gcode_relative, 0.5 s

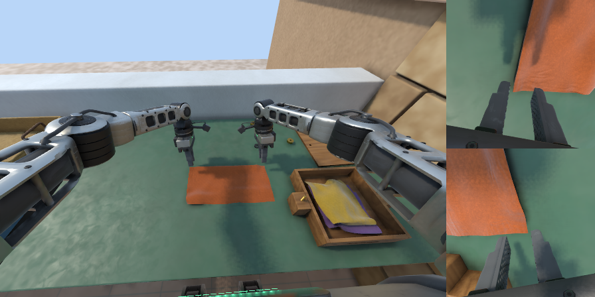R 503 -198 51, -34 -8 -94, 94 -1 -34, 26. L 503 105 51, -34 -7 -94, -94 1 34, 26. Base. Head -4 48. Camera 119 -5 549, 67 -4 -74, -6 -100 0

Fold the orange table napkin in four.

T1 G91 G1 X-0.1 Y10.7 Z5.4 A0.5 B-0.6 C2.0 S49.8
T2 G91 G1 X-9.0 Y-9.3 Z5.6 A0.4 B-0.5 C1.9 S50.1
